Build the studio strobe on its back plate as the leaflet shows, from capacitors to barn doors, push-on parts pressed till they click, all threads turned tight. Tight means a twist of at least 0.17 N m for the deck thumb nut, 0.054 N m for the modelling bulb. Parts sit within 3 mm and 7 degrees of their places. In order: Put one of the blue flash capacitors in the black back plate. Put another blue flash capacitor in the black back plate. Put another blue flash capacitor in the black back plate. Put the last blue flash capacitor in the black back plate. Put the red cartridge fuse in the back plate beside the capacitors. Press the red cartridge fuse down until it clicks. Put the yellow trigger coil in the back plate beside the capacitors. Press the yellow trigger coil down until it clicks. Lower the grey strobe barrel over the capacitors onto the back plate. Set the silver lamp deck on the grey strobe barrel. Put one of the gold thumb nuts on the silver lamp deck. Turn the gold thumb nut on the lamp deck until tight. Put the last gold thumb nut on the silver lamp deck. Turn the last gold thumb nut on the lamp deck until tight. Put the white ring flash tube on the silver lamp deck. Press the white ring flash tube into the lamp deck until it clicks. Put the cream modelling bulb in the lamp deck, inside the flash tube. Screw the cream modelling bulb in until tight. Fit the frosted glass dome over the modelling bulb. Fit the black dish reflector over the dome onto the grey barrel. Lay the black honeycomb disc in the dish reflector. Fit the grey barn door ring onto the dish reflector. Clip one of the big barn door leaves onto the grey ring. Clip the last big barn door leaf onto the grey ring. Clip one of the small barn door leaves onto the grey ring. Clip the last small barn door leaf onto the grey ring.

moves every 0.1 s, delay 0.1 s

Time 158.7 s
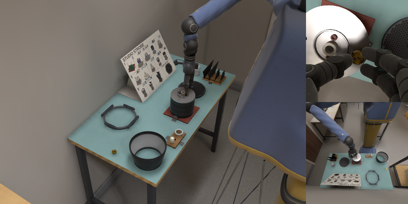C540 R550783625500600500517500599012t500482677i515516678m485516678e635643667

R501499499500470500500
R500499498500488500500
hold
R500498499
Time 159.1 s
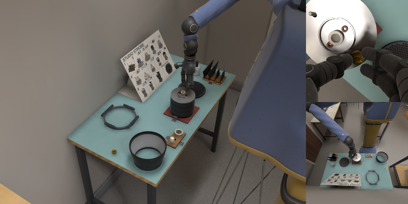C540 R550783625500600500480500598012t500482677i515516678m485516678e634642667

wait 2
Rt500505500i500496500m500495500
hold
Rt500505500i500496500m500495500
Rt500505500i500496500m500495500
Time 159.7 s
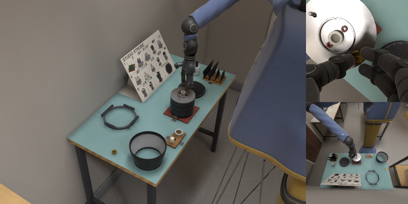C540 R550783625500600500481500598007t500485677i515514678m485514678e634642667

Rt500505500i500496500m500495500
Rt500505500i500496500m500499500
Rt500501500i500499500m500498499
Rt500504498i500498499m500496498
Rt500508496i500494497m500492497
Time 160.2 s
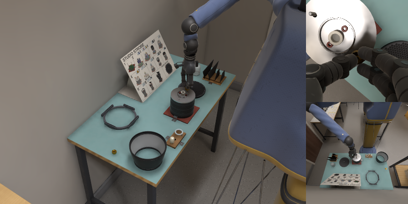C540 R550783625500600500481500598000t500490677i515511678m485511679e634642667

hold
R500500498
R500502498
R500503498500508500500t500509495i500493497m500491496
R500504498500526500500t500510495
R500504498500540500500t500511495i500491497m500490496e504507500
R500503498500546500500e504506500
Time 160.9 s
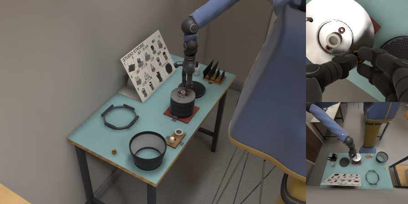C540 R550783625500600500499500600000t500490676i515511678m485511678e634643667

R500503499500547500500
R500503499500546500500i500491496
R500503498500546501500e505507499
R500503498501547501500
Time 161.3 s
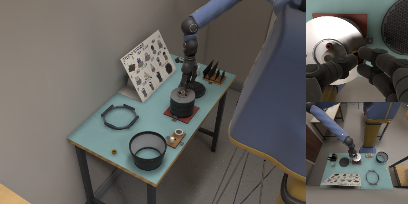C540 R550783625500600500563500577000t500490676i515511678m485511679e635645667

R500503499500547500500
R500503499500546500500
R500503499500546500500e502507499
R500503499500546500500
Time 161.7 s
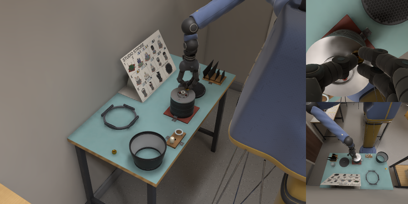C540 R550783625500600500599500517000t500490676i515511678m485511679e637647667

R500503498500547500500
R500503498501547500500e502505500
R500503498501547500500
R500503498500547500500
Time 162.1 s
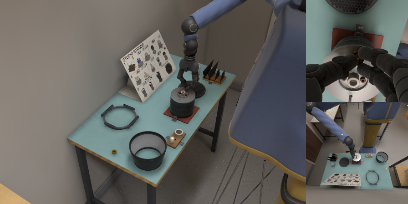C540 R550783625500600500586500449000t500490676i515511678m485511679e638649667

R500503499500546500500e503507499
R500503499500546500500
R500503498500546500500
R500503498500546500500e502505499
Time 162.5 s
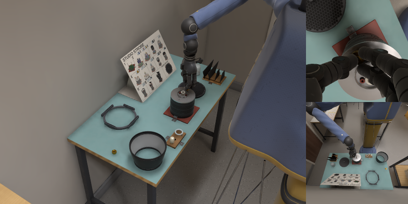C540 R550783625500600500531500405000t500490676i515511678m485511679e639651667

R500503499500547500500
R500503498500547500500
R500503498500547500500e504507499
R500503499500546500500
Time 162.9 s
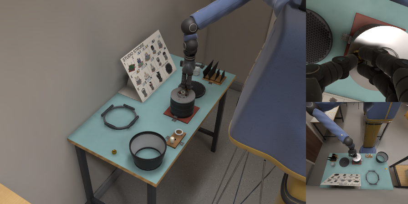C540 R550783625501600500470500404000t500490676i515511678m485511679e640653666

R500503499500547500500e504506499
R500503499500547500500
R500503499501546500500e504504500
R500503499501547500500
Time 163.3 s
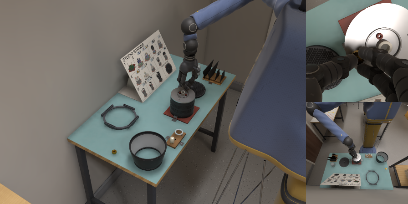C540 R550783625501600499411500454000t500490676i515511678m485511679e640655666

R500503499500546501500
R500503499500547501500
R501503499500547500500e503504499
R500503499500546500500
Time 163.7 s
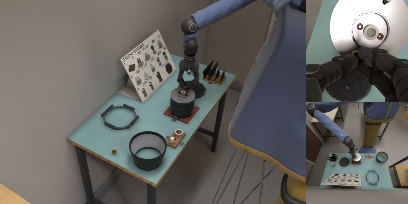C540 R550783625500600500403500524000t500490676i515511678m485511678e642657666

R500503499501546500500
R500503499501546501500e505505499
R501503499501533501500
hold
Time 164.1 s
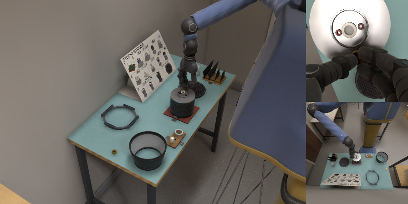C540 R550783625500600499441501581000t500489676i515511678m485511678e642658665

R500503499500503500500
hold
Rm500490496
R501500498t500509496i500494497m500492496
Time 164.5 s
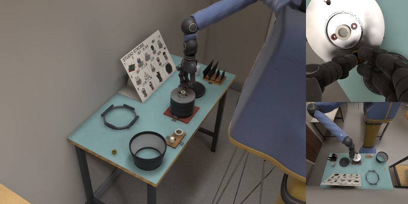C540 R550783625500600499452501587000t500489676i515511678m485511678e642658665

R501497498t500501498i500499499m500499498
R501496499501486500500t500494500i500504500m500504499
R500496499501467500500t500492500i500506500m500506499
R500497498500457501500t500492501m500507501e499495500
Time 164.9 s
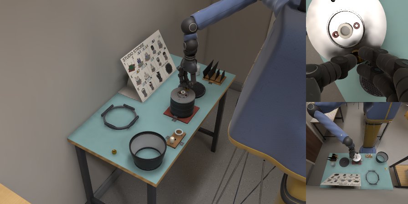C540 R550783625500600500438500579002t500487676i515512678m485512677e643658666

R501499498500454500500t500496501m500504501
R501499499500454500500
R500499499500454500500
R500499499500455500500t500501500e499495501
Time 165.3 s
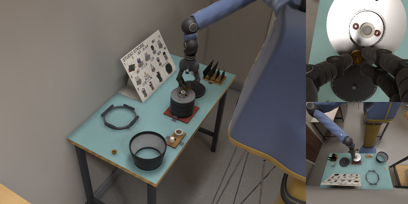C540 R550783625500600500402500520013t500481677i515517678m485517678e642657666

R500499498500455500500
R500498498500454500500
R500498499500454500500e500495501
R500499499500455500500
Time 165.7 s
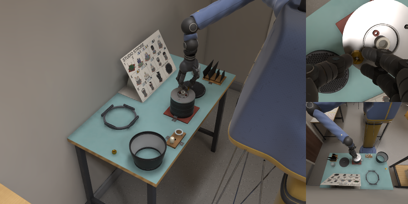C540 R550783625500600500413500451012t500482677i515517678m485517678e641655666

R500499499500455500500
R501499499500455500500
R501499499500454500500e500495501
R500499498500454500500
